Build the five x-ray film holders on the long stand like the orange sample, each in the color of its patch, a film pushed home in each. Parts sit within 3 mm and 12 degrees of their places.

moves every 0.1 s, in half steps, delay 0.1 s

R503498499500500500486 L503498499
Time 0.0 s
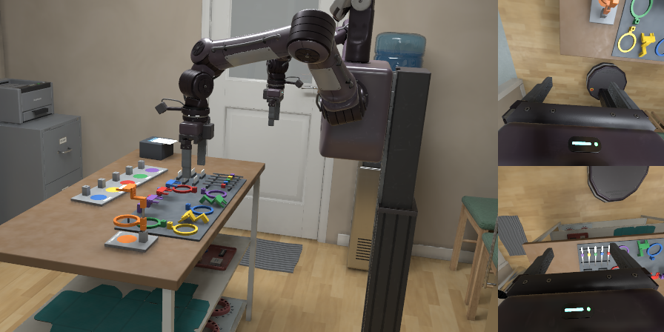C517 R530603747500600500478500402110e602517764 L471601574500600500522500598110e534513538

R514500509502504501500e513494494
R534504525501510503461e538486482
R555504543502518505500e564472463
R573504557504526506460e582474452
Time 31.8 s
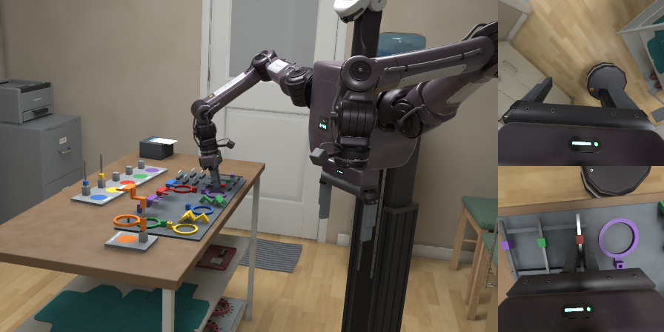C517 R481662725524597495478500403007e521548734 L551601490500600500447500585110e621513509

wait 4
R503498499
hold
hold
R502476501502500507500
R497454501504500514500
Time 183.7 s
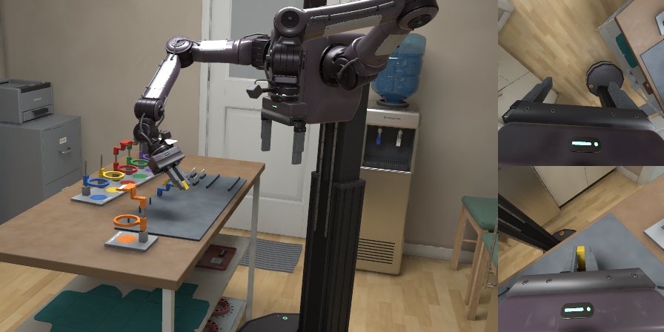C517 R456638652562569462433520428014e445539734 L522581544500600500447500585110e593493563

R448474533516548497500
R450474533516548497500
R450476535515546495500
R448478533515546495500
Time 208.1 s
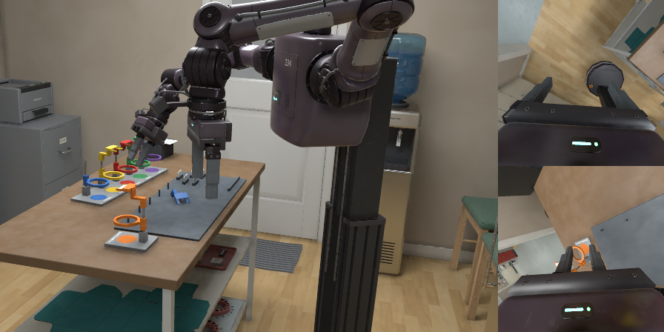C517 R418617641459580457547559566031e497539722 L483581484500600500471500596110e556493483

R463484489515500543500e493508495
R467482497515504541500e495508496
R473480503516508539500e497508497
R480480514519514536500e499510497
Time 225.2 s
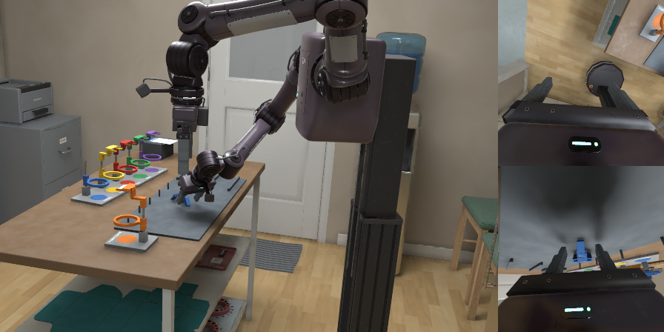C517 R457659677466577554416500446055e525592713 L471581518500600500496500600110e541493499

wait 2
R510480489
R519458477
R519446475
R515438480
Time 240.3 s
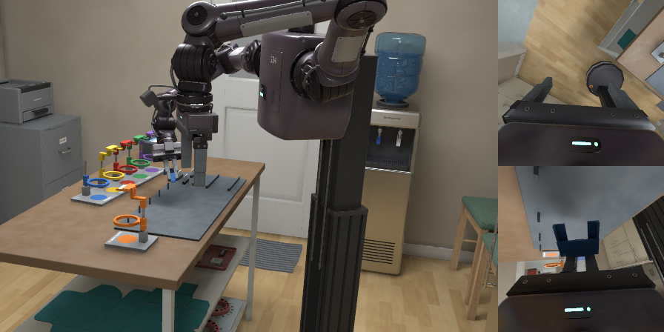C517 R445641676523572434597490524014e488544738 L476581499500600500470500595110e549493500

R440462507512548489500
R440462507512546489500
R440460509512546491500
R440462509513546492500
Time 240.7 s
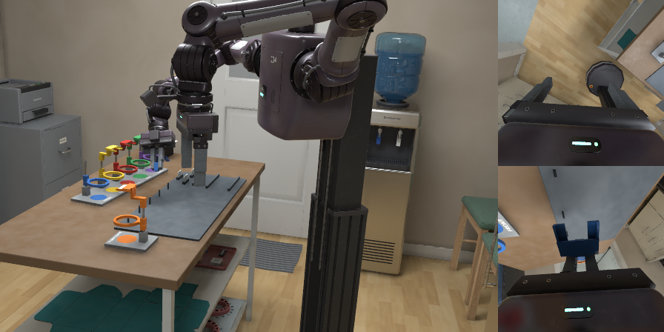C517 R429632678504577437597481483014e489536739 L476581499500600500470500595110e549493500

R440466509514546490500
R442470509512546489500
R442472509512546489500
R442476509512546489500
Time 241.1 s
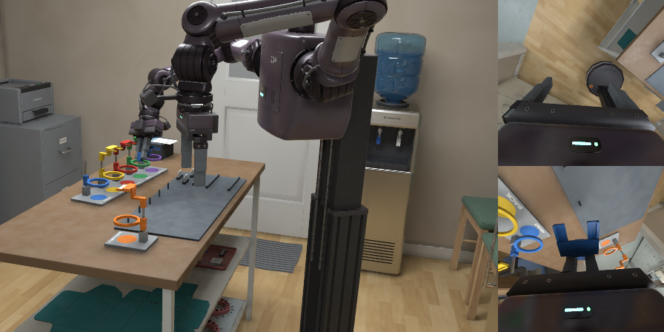C517 R415625680489583446583477448014e490535739 L476581499500600500470500595110e549493500

R443482512512546489500
R443486512512546489500
R443488512514546490500
R443492512514546490500
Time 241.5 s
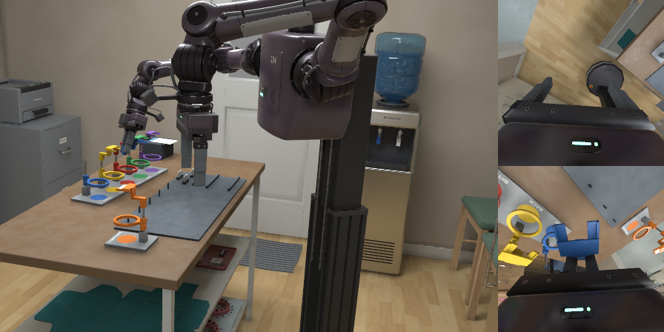C517 R401621683479589460557477421014e486545737 L476581500500600500470500595110e549493500

R445496511514546490500
R445498511514546490500
R447498511512546489500e441524452
R447496511512546491500e437504450
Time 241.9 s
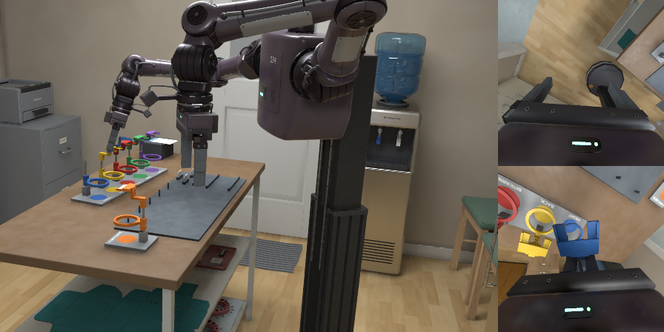C517 R388621685476594477523483404014e475556729 L476581500500600500470500595110e549493500

R445494513513544492500e434492445
R447496511514544490500e431484438
R447496511514546490500e431480429
R452500511513542492500e437482425
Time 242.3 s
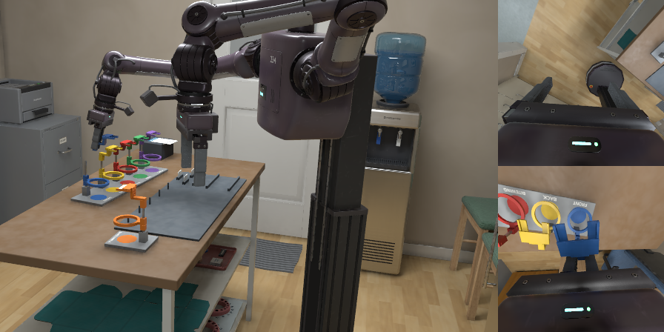C517 R376620688479598495487492401014e461555718 L476581500500600500470500595110e549493500

R459510509511536493500e446484424
R479526505506522496500
R495534502503508499500
R503524503
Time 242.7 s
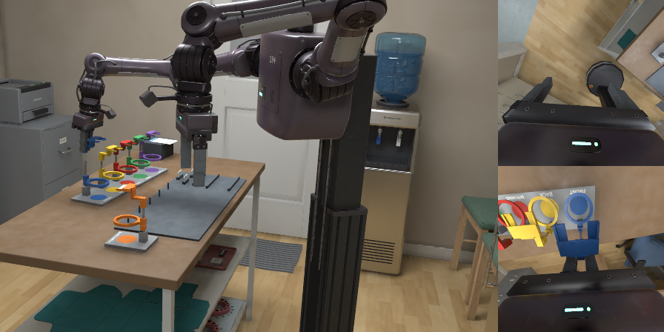C517 R368624689484599506466500406014e451552704 L476581499500600500470500595110e550493500

hold
hold
hold
hold
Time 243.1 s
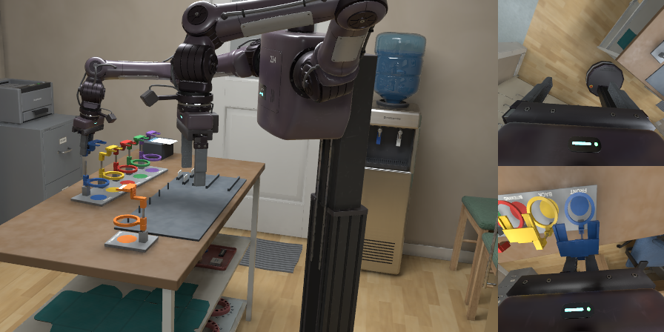C517 R368626690484598506466500406014e451553703 L476581500500600500470500595110e550493500

hold
hold
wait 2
R506508496
R508516494
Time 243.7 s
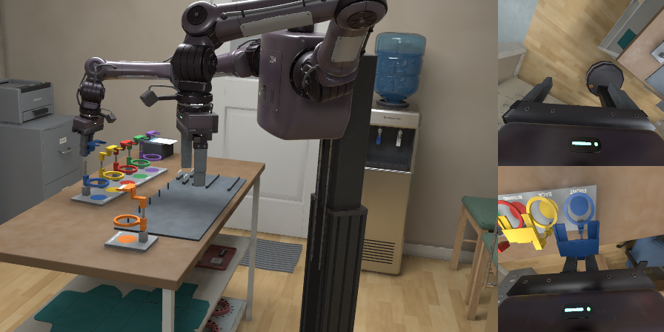C517 R368626690484598506466500406014e451553703 L476581499500600500470500595110e550493500

R508518494498502499500
R505516498
R503516499500500500500
R502518501
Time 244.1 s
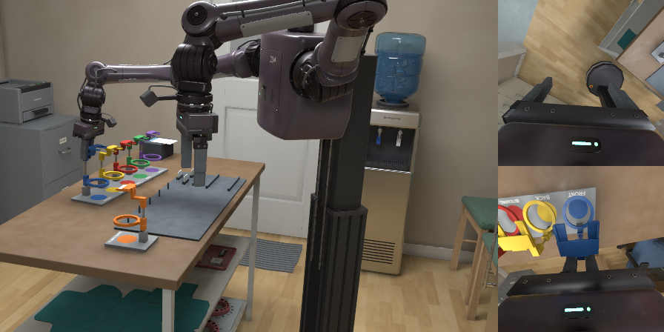C517 R369630689484599505465499406014e451555703 L476581499500600500470500595110e550493500

R503520503
R502522505
R501512503
hold
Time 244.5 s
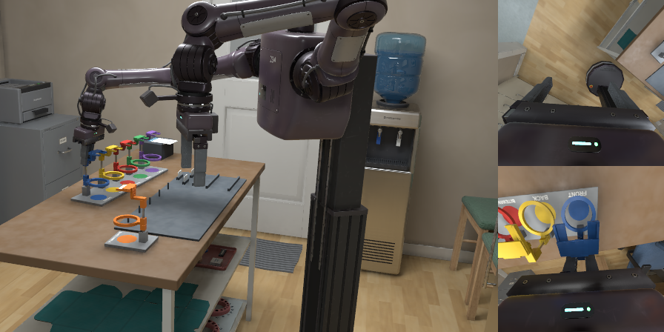C517 R368635689484599506465500406014e451557702 L476581499500600500470500595110e550493500

hold
R504500501500500500519
hold
hold
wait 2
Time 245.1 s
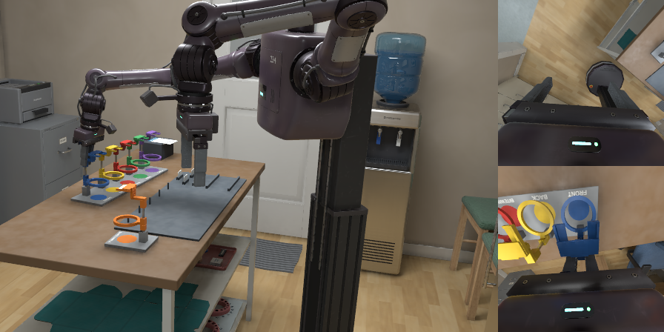C517 R368636689484599506465500406017e451557702 L476581499500600500470500595110e549493500

R503498499
hold
hold
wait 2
R504474501
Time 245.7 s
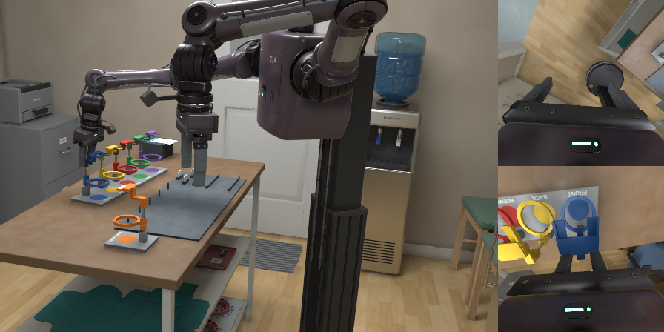C517 R368636689484599506465500406033e451557702 L476581499500600500470500595110e550493500

R504448501
R502434501
R503432499
R503428499500500500489e487448500
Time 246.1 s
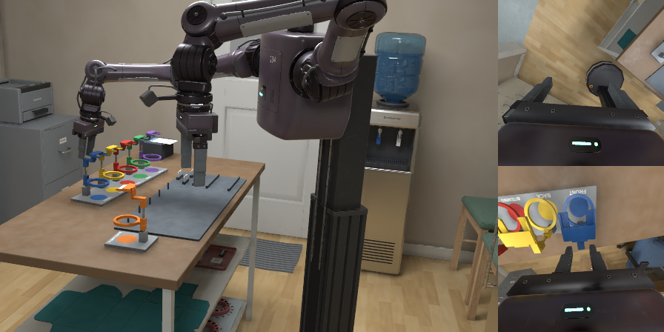C517 R368627690484599505465500406033e451554703 L476581499500600500470500595110e550493500

R502424501e490422505
R503426503500500500486e494420504
R506444502e494442498
R506464502e494464492 Le491496501
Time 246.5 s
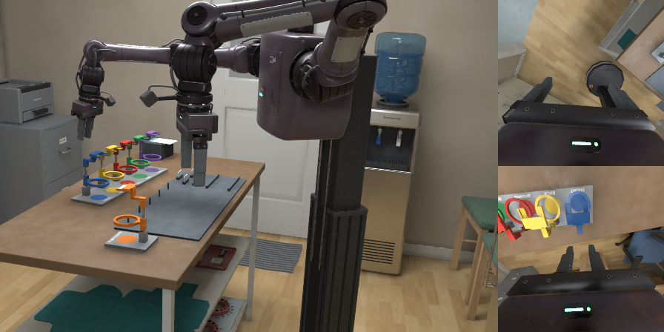C517 R368611689484599505465499406022e450540706 L476581499500600500470500595110e550493500

R504482501
hold
hold
hold
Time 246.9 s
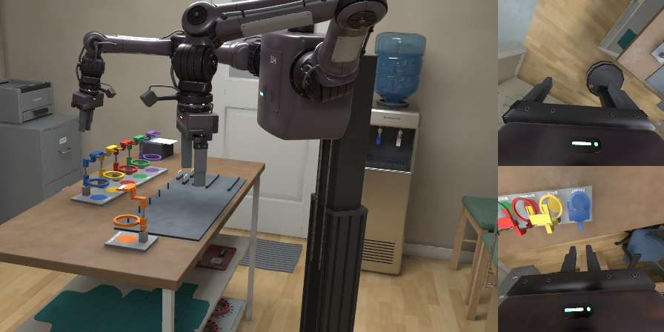C517 R368606690484599505465499406019e450535706 L476581499500600500470500595110e549493500

B499500500
B491499500
B478498499
B464497498
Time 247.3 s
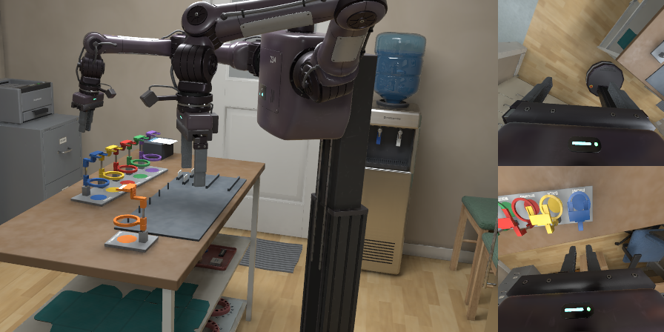C517 R369606690484599506465500406019e451535706 L476581500501600500470500595110e551493501

B453495498
B446494498
B442494497
B443495497
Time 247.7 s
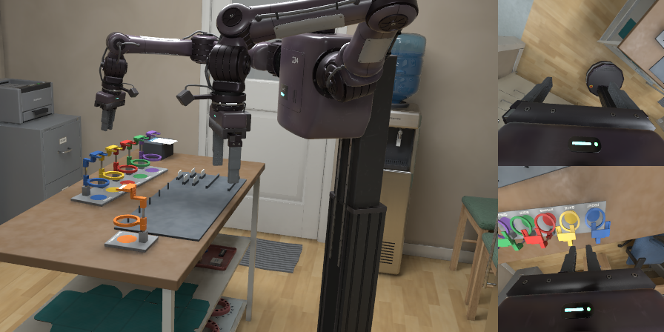C517 R388606699484599506465499406019e470535716 L495581508500600500471500596110e569493508

B448495498
B457496498
B468497498
B481498499
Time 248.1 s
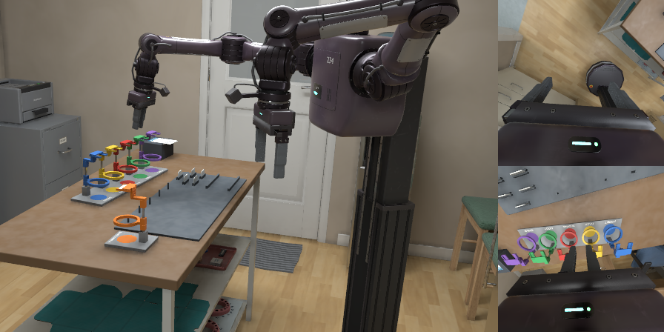C517 R411606710484599505464499407019e492535724 L516581518500600500471500596110e588493517

hold
hold
hold
hold
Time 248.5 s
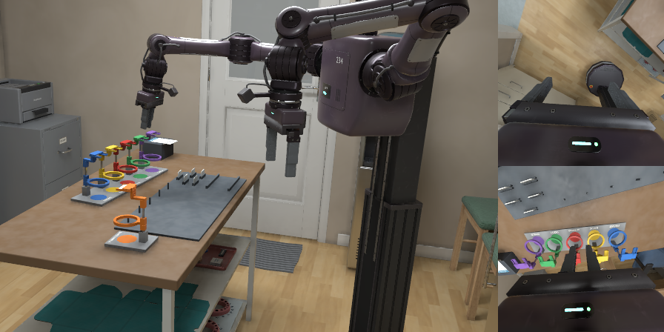C517 R415606712484599506464499407019e496535725 L520581520500600500471500596110e592493519

hold
hold
hold
hold
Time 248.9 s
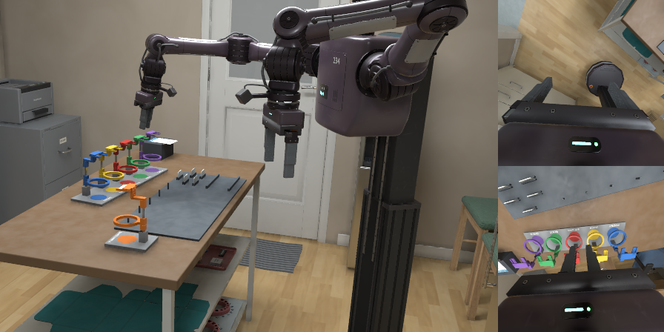C517 R415606712484599506464499407019e497535727 L520581520500600500471500596110e593493519

hold
hold
hold
R507496505500496500500
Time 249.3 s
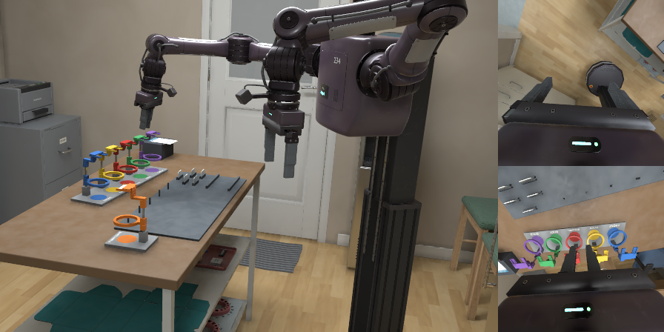C517 R415606712484599506464500407019e497535726 L519581520500600500471500596110e593493519

R511498510502490501500
R514502513503482499500
R517506519504472495500
R521510526506462496500
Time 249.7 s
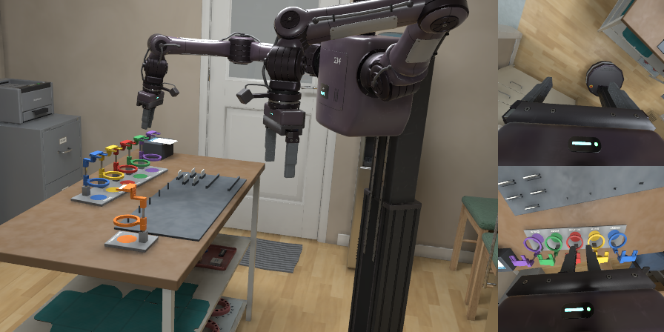C517 R416606713484599506471501404019e498535728 L520581520500600500471500596110e593493519

R525512532508456496500
R532512535506450494500
R536512536507444492500
R542516538507440492500
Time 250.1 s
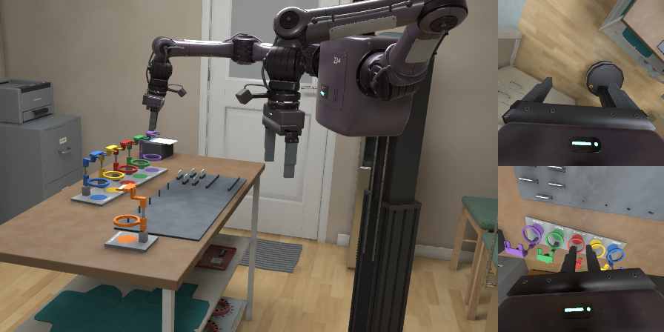C517 R421609720487599505505506400019e502535734 L520581520500600500471500596110e593493519

R544518537505438491500
R547518535505436491500
R548518534503434491500
R551520530501436490500e524498523
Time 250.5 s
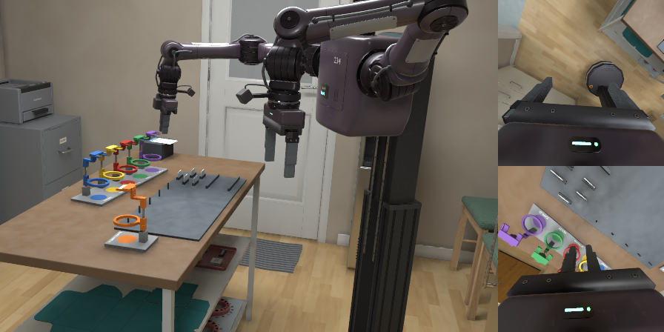C517 R430613728491599505551509414019e508536741 L520581520500600500471500596110e593493519

R552520527501440490500e525494519
R549516523501444492500
R544514520500448494500
R539512516498456495500
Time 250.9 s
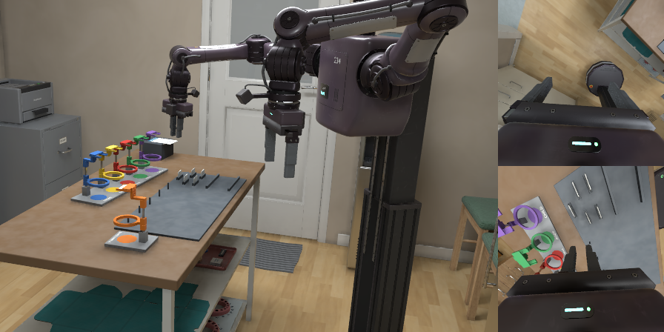C517 R441618735496600502584504447019e514536747 L520581520500600500471500596110e593493519

R534510512498464495500
R527508507499472497500
R520506505499482497500
R512502502499490497500
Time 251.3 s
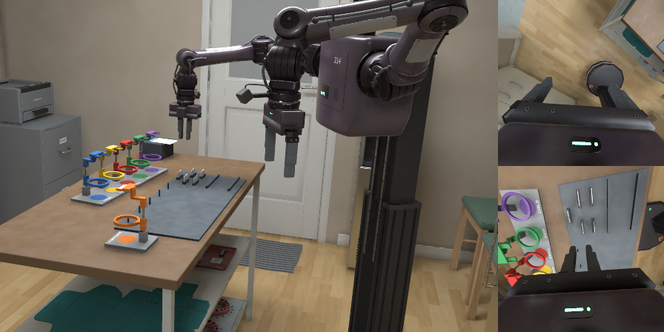C517 R448621738499600500596501473019e519536750 L520581520500600500471500596110e593493519

hold
hold
R502534501
R502570501502502501500
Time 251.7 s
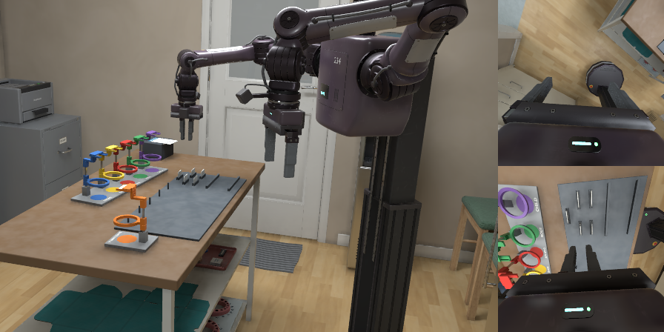C517 R449621738500600500597500478019e520537751 L520581520500600500471500596110e593493519

R502590501
R500592500
R502576501499500502500
R504554501
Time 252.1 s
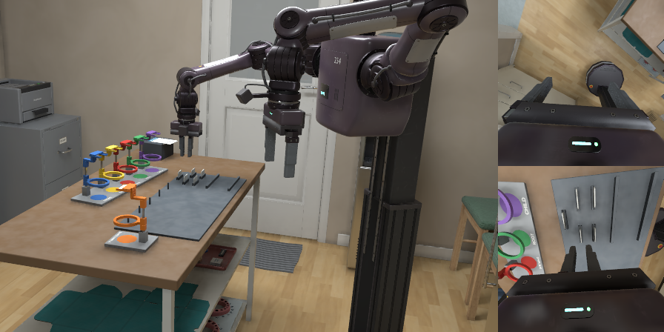C517 R449640738501600500597499477019e516541748 L520581520500600500471500596110e593493519

R504526499
hold
hold
hold
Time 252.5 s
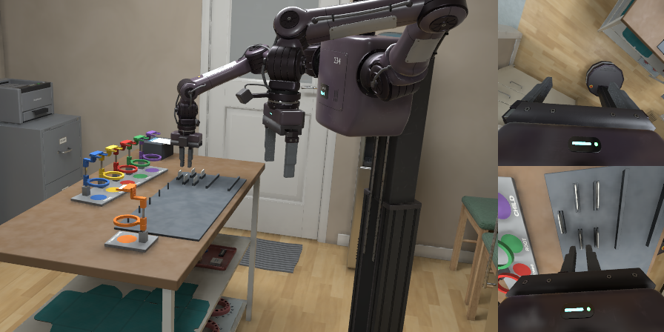C517 R449648739500600500597500477019e515544747 L520581520500600500471500596110e593493519

hold
hold
R500498500
R500496500
hold
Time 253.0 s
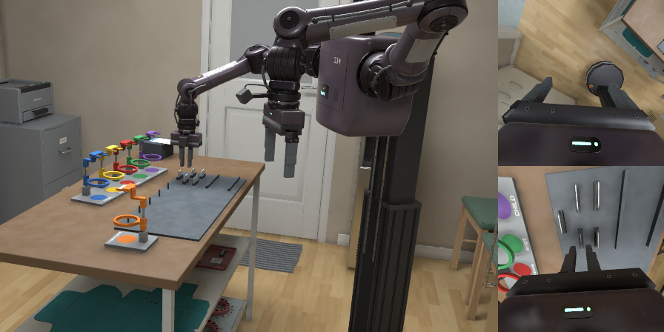C517 R449648739500600500597500477019e515544747 L520581520500600500471500596110e593493519

hold
R503498499
hold
R503510499
R503528499e486506487
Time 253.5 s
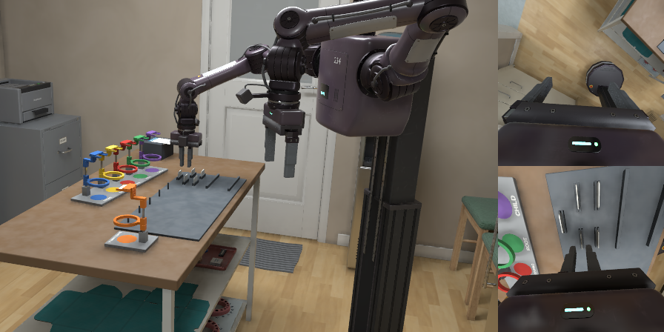C517 R449648739500600500597500477019e515544747 L520581520500600500471500596110e593493519

R504538499
R503534499500498500500
R504528499
R503524499
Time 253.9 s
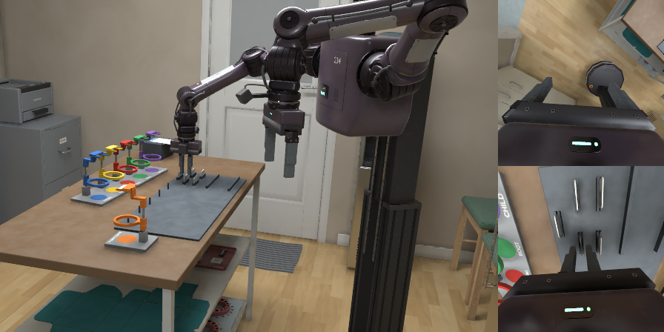C517 R449656738500600500597500478019e512546744 L520581520500600500471500596110e593493519

R502518501
hold
hold
R503496499500500500482
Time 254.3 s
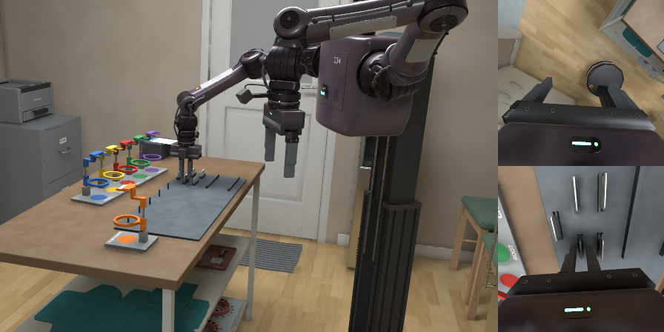C517 R449659739500600500597500478019e511548743 L520581520500600500471500596110e593493519

hold
hold
hold
hold
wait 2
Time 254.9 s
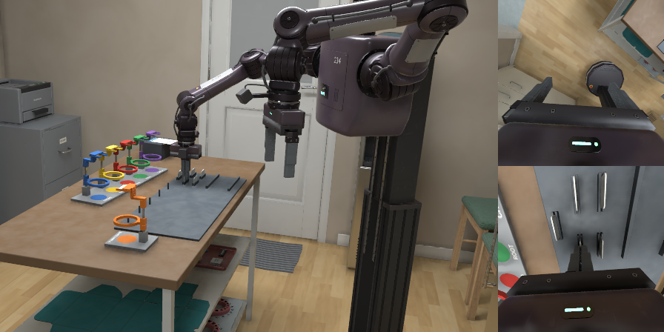C517 R449659738500600500597500478001e511548743 L520581520500600500471500596110e593493519

hold
R503472499
R501446498501500503500
R492426487503502510500
R481418474506502519500
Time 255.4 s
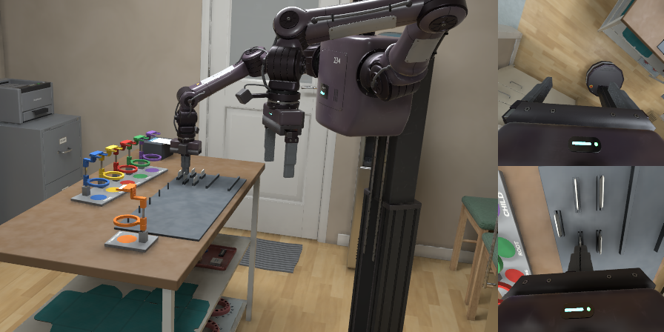C517 R449653738499600500597501478001e513545745 L519581520500600500471500596110e593493519

R466416458510502531500
R454418444513502541500
R448418435514502545500 L503500499
R445420434513502547500
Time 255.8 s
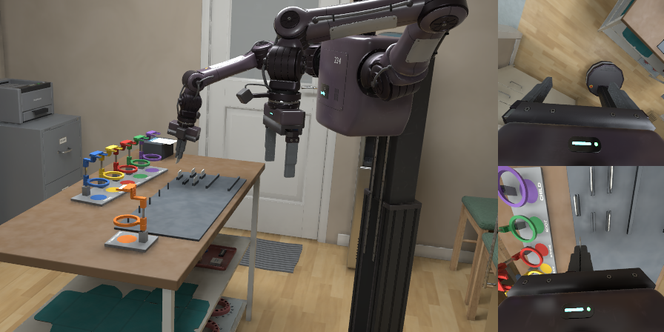C517 R441635730477597508594524477001e521540751 L520581520500600500471500596110e593493519

R446426437513502547500
R448434437513504547500e482496490
R450444438513504547500e472496482
R450456438515502548500
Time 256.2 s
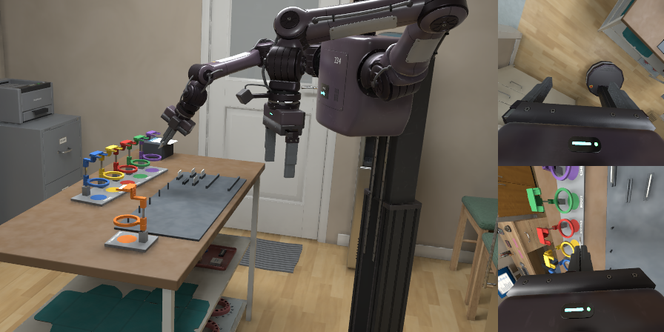C517 R429619715445581518579558479001e521539751 L520581520500600500471500596110e593493519

R450470438515502548500
R450480436513502547500
R452492437513502547500
R454504437515502548500e428504428
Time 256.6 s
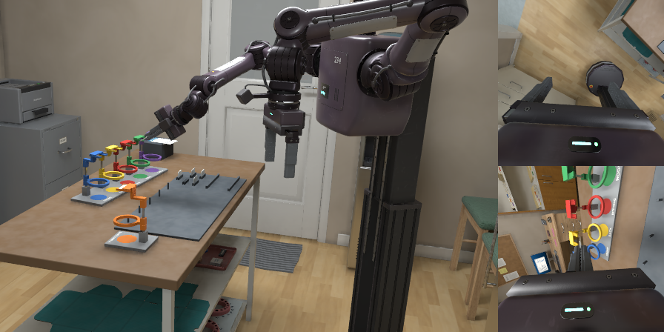C517 R417611701420554527552584486001e513541745 L520581520500600500471500596110e593493519

R458512439515504548500e412498393
R455512440515504548500
R455514442514502545500
R456518449513502541500
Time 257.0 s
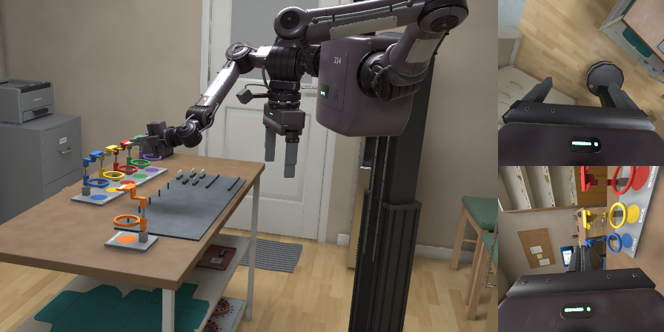C517 R407614687408519534519598495001e496542724 L520581520500600500471500596110e593493519

R461528467509500529500
R462538489505500517500
R466538505502500507500
R476534513
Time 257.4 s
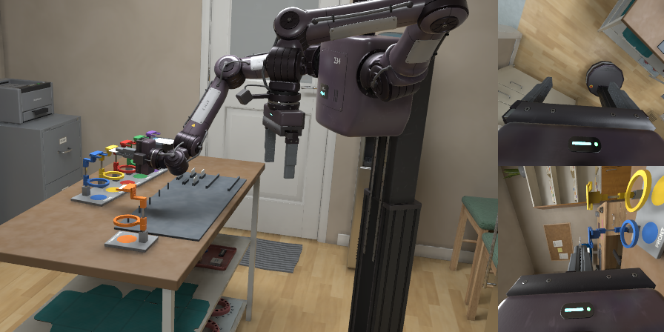C517 R396620679406495535495600502001e490554702 L520581519500600500471500596110e593493519

R487520512
hold
hold
hold
